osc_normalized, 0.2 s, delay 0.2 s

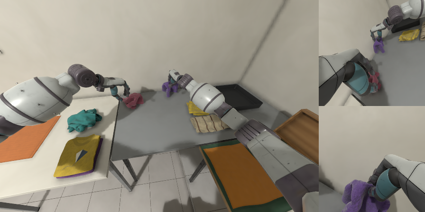R 1019 -254 959, 60 5 -80, 79 6 60, 3, tips 16 40 153, 30 60 154, 11 66 157. L 788 116 1007, 13 -12 -98, -70 69 -18, 25, tips 22 -35 153, 30 -81 154, 6 -80 154. Base. Head -10 42. Camera 212 -15 1415, 73 -13 -67, -17 -98 0

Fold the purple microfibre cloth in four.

[-0.083, -0.009, -0.076, 0.000, 0.000, 0.000, 1.00, 0.000, 0.000, 0.000, 0.000, 0.000, 0.000, 0.000, 0.000, 0.000, 0.000, 0.000, 0.000, 0.000, 0.000, 0.000, 0.59, 0.000, 0.000, 0.000, 0.000, 0.000, 0.000, 0.000, 0.000, 0.000, 0.000, 0.000, 0.000, 0.000, 0.000]
